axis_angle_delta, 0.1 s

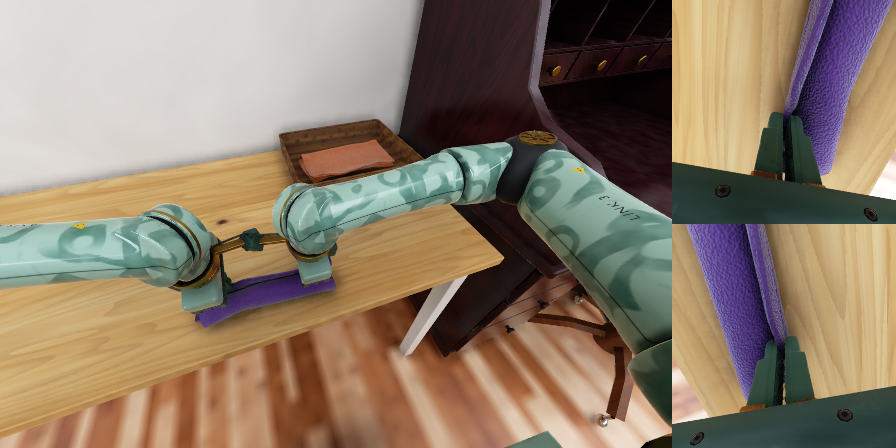R 490 -34 828, 31 4 -95, 95 6 31, 5. L 484 125 832, 31 1 -95, -95 -6 -31, 4. Base. Head -14 46. Camera 206 -20 1238, 68 -17 -72, -25 -97 0

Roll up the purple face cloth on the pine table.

right position: -1.0 -0.2 -0.3; rotation: -0.13 -0.99 -0.09 3.7; gripper: 0.4
left position: -1.0 0.1 -0.2; rotation: 0.11 -0.99 0.08 4.0; gripper: 0.0
base: 0.0 0.0 0.0
head: 0.1 0.0
